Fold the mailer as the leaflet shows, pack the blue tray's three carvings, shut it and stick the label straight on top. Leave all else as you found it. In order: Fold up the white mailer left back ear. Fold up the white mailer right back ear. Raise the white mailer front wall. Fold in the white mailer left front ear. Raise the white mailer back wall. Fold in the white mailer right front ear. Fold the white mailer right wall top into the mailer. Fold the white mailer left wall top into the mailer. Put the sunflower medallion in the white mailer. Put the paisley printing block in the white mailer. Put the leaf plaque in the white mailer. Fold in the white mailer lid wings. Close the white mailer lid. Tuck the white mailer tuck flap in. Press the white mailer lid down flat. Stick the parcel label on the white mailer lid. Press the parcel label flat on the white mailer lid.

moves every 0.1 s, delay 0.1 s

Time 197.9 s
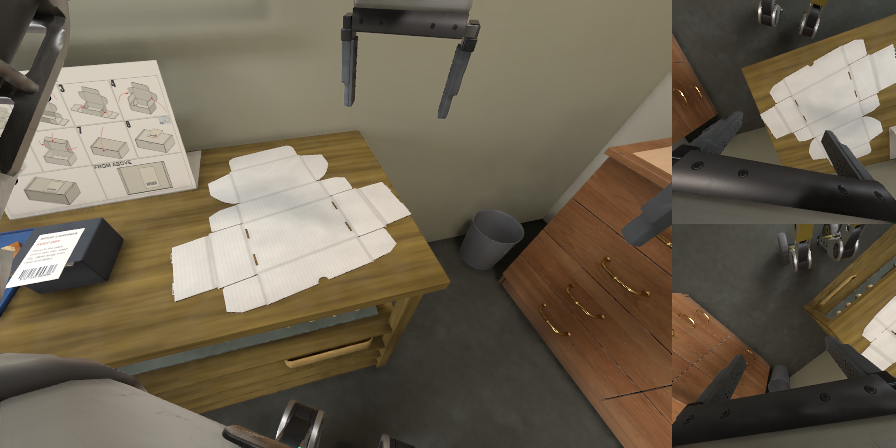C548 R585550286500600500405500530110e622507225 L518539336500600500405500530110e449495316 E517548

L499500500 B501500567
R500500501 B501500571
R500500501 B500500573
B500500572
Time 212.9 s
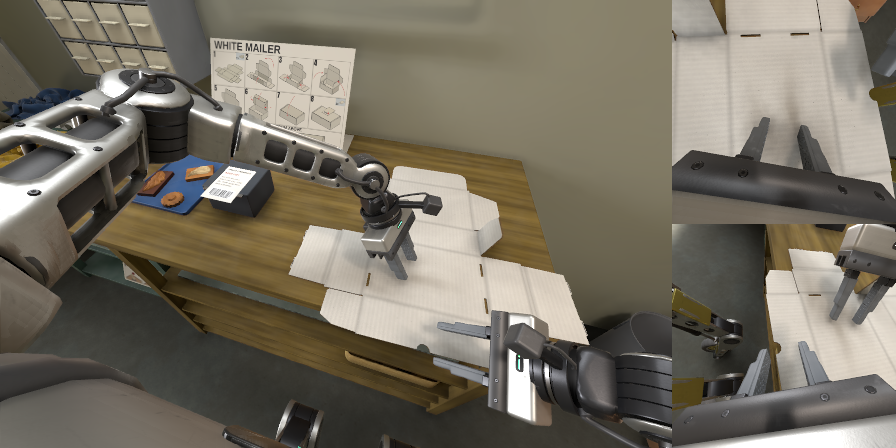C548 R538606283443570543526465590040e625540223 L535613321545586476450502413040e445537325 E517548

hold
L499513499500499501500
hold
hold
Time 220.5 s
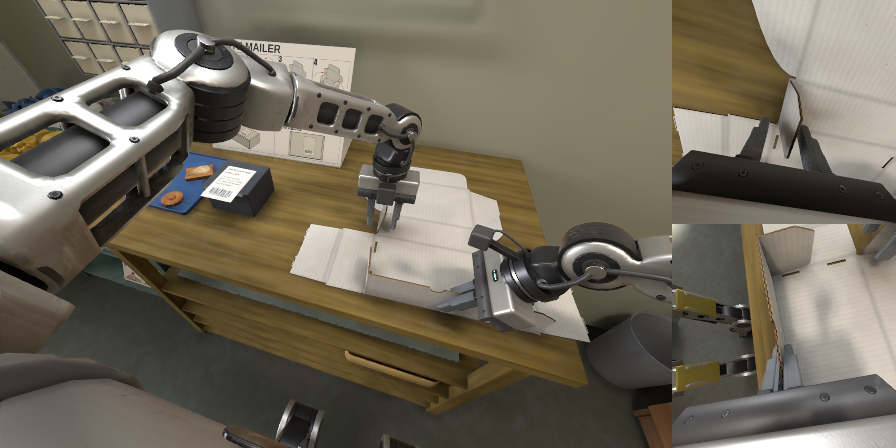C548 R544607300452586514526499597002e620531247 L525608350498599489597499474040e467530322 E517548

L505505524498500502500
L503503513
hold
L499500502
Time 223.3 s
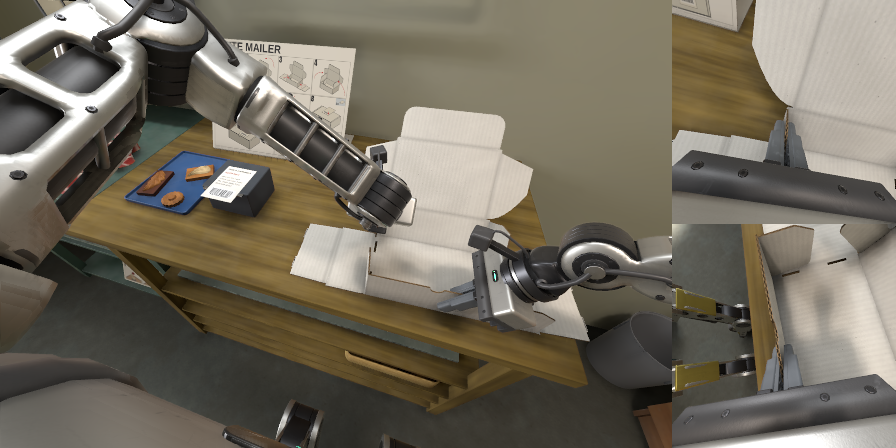C548 R544607300452586514525498597002e620532247 L523600348517572567597500475003e456518323 E517548

L496506477501501500500
L496512473495502501500
L497516471490502502500e502503500
L498519470486503503507e501501500
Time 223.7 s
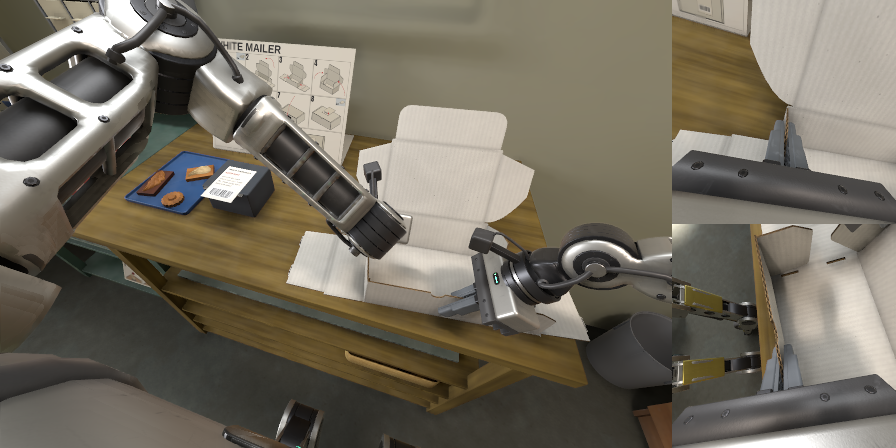C548 R544608298451586510523501597002e620532247 L520602342516570569597500478003e457520324 E517548

L499522473484503504500
L499522478485503504500
L501518486489503502500
L502515491492503501500
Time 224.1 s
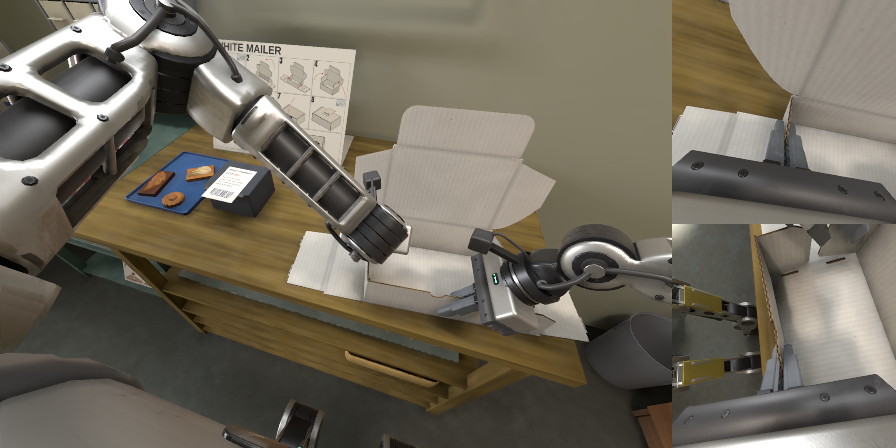C547 R544608298451586511523501597002e620532248 L519605336514578561597500477003e457520324 E517548

hold
L502510494
hold
L502509495495502501500
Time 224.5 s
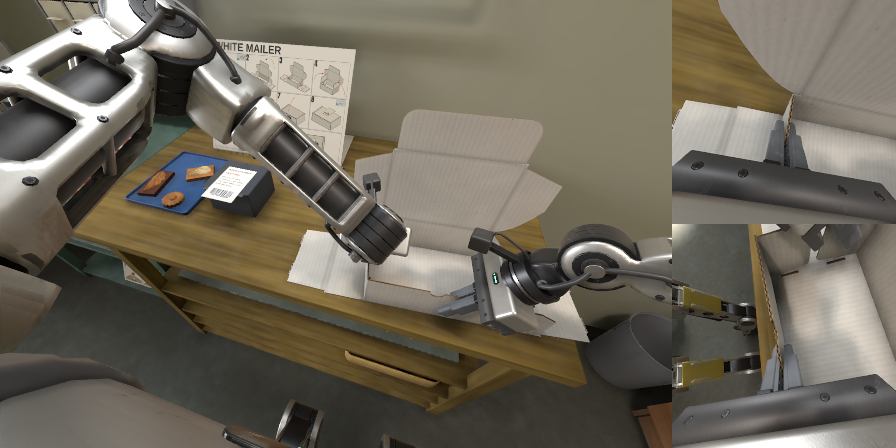C547 R544608298451586511523501597002e620532248 L519606336515579560597500476003e457520324 E517548

hold
hold
L499513490491500502500
L497516486488499503500
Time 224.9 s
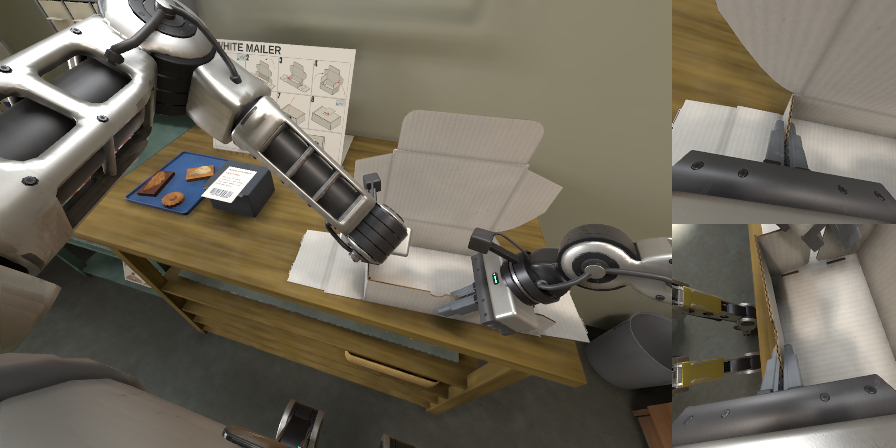C547 R544608298451586511523501597002e620532248 L519606335514581558597500477003e456520324 E517548

L497515486489500502500
L498512490
hold
hold
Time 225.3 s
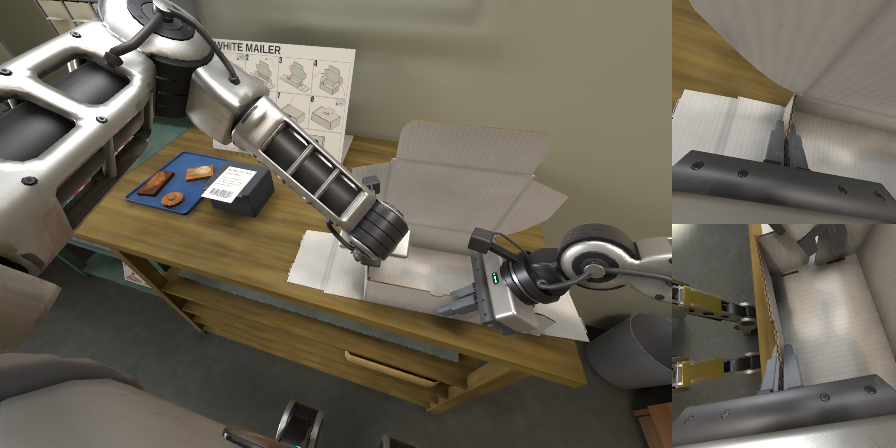C547 R544608298451586511523501597002e620532248 L518608333512584553597500478003e456521324 E517548

R501507504501503499540 L499514494495500501509
R505507504500504499540 L499519494
R519503500498508500535 L499517496
R536495494496513500500
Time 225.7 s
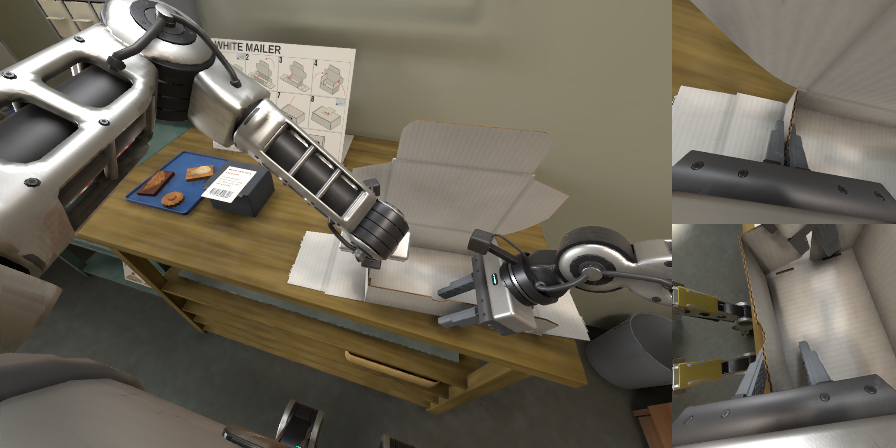C548 R548609298452587513529502596049e621532245 L518610331512586549597500478003e456522324 E517548

R543493492496516500500 L499511498
R543493493495516500500
R543494493494516499500
R544494493494516499500
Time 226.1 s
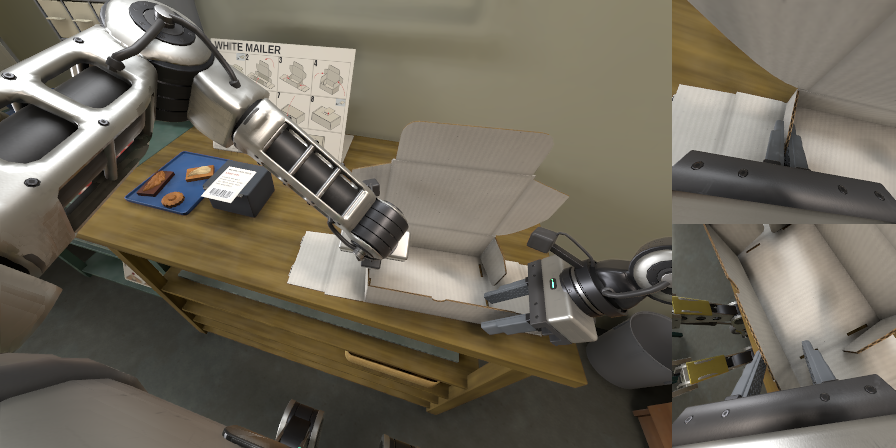C548 R567606295456588518551509585049e626531228 L518610332512586549598500478003e455522324 E517548

R544494492495515500500
R541495493495514500500
R525497496497509500500
hold
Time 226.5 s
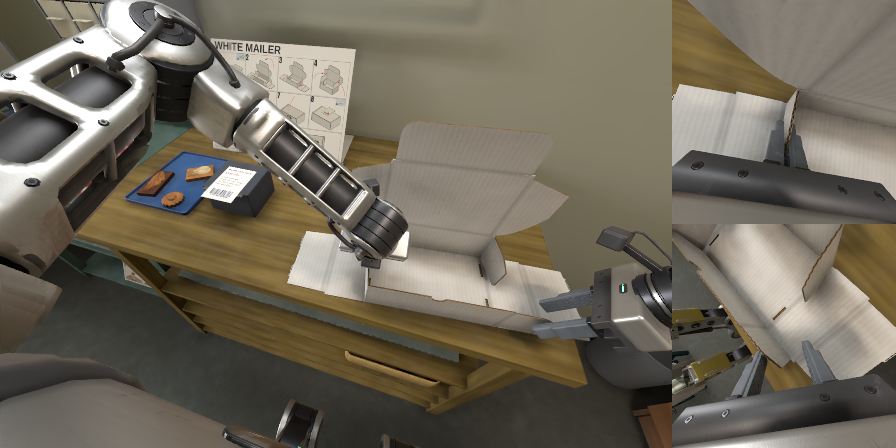C548 R583603291459589520567514573049e626531216 L518610332512586549598500478003e455522324 E517548

hold
hold
hold
hold
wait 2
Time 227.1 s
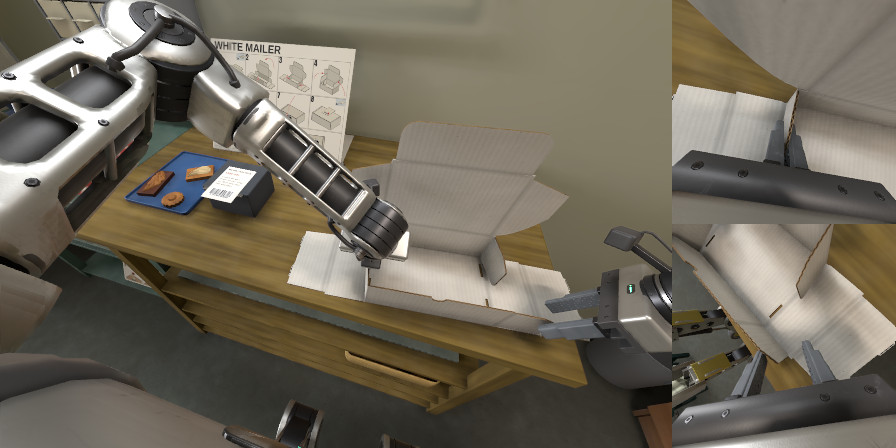C548 R583603291460589520567514573049e626531216 L518610332512586549598499478003e455522324 E517548

R500501500
hold
R500501501
R500501501
R502501507500504500500 L499511498501500500490
R507500518500511500500
R506500526501516500500
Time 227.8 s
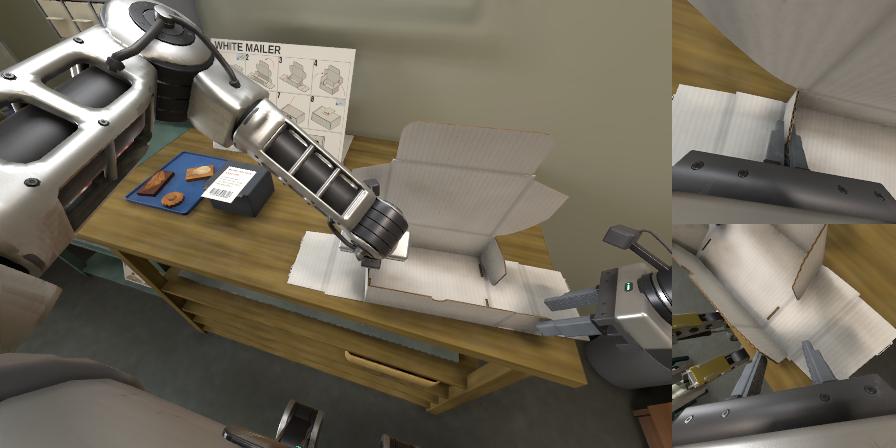C548 R584603295461589523572514568050e626531217 L518610332511586549598500478002e455522324 E517548

R500501529502518500500e499495518 Le504507500
R490501526502518500500 L500511498501502500500
R482500521503518501500
R477500513502518502500
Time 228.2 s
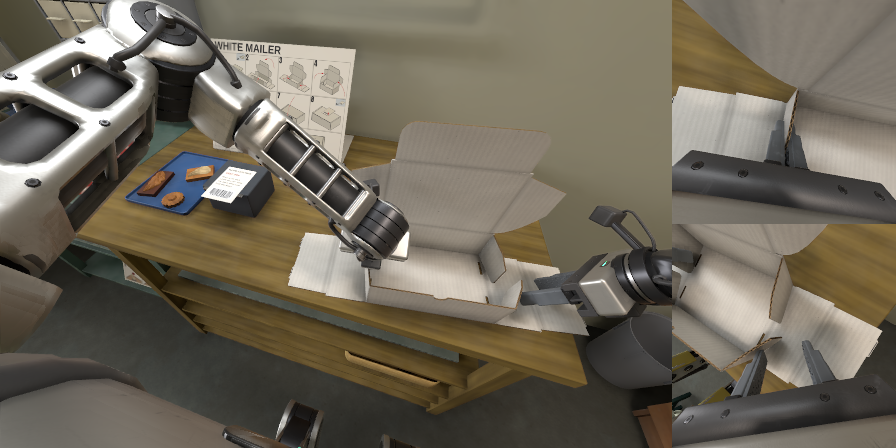C548 R581604306469588536588512546049e626529225 L518610332511586549598500479002e456522324 E517548

R474500506500518503500
R474501500498518504500
R477502495496517505500
R480503491495517506500
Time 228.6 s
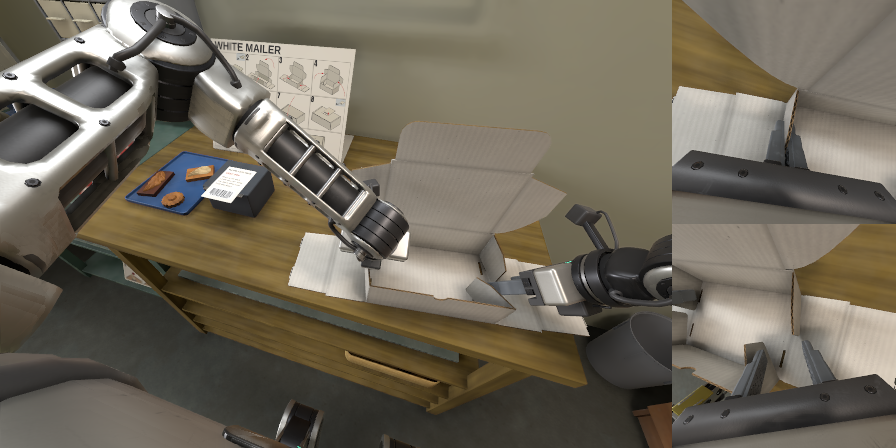C548 R570604306475588541596518521049e625530230 L518610332511586549598500478002e456522324 E517548

R483503488495517506500
R488502489495515505500 L499511499
R494502494496512505500
R506503500496511505500e501498498
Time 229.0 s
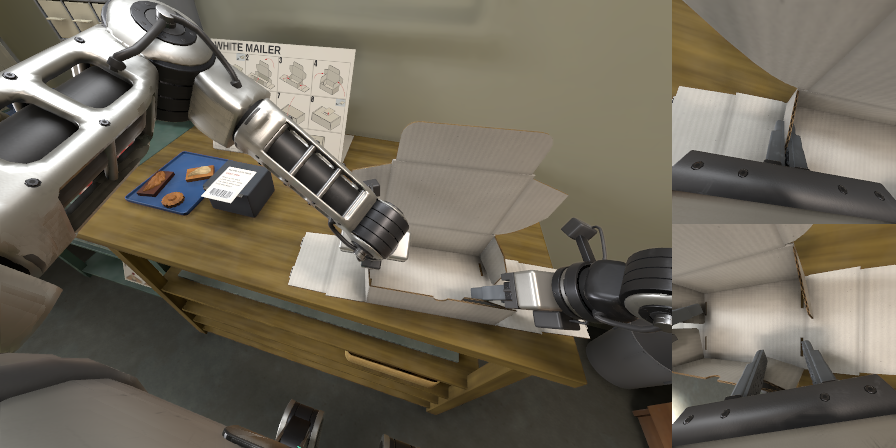C548 R564604302476588541596527498049e625532231 L518610332511586549597500478002e456522324 E517548

R521502506496513504500
R533501505496512502500
R539501495497509499500
R541502492494505496500
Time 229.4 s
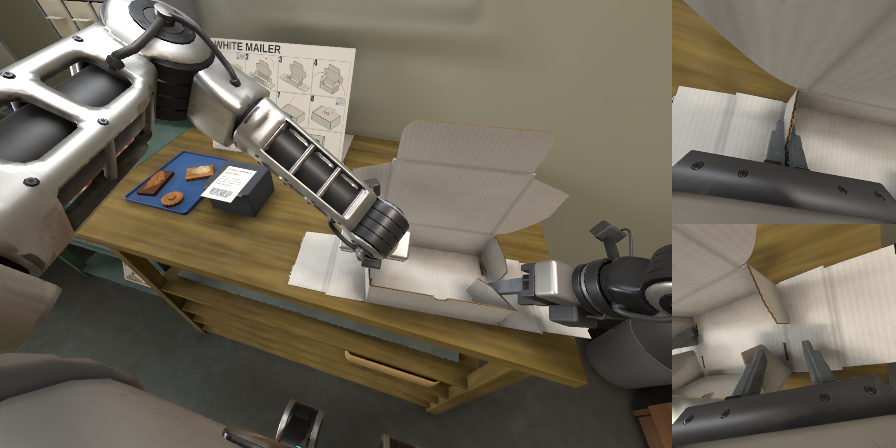C548 R577604302481590540594529480049e626531224 L518610331511586549597500478002e456522324 E517548

R539504497488500495500
R537505502484498495500
R536505503484497495500
R536505502484497494500e496492522
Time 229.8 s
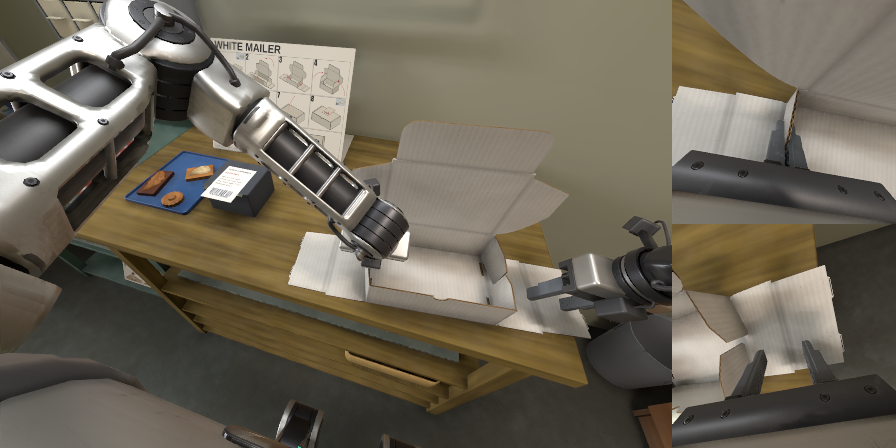C548 R594606301487597520596518477049e626529227 L518610331511586549597500478002e456522324 E517548

R536504502483497494500
R527509502487498496500
R510521501
R500522500499500499500
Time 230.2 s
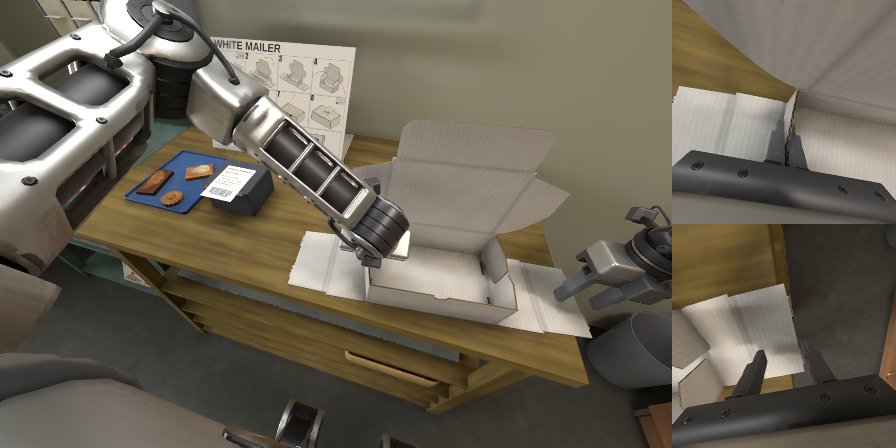C548 R604611301492600502597509478049e624528236 L518610331511586549597500478002e455521324 E517548

R499511500
hold
R500501501
hold
R499501503500499500500
